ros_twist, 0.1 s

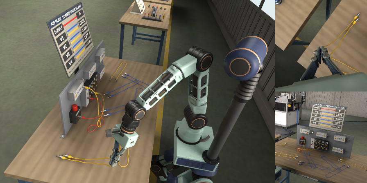R 398 318 131, 22 25 -94, 77 -63 1, 2. Base. Camera 290 886 955, 6 -81 -59, -98 -15 11

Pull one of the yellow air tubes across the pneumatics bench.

twist: {linear: {x: -0.191, y: -0.015, z: -0.196}, angular: {x: -0.24, y: 0.12, z: 0.66}}
gripper: {position: 0.000}
cmd_vel: {linear: {x: 0.000, y: 0.000}, angular: {z: 0.00}}
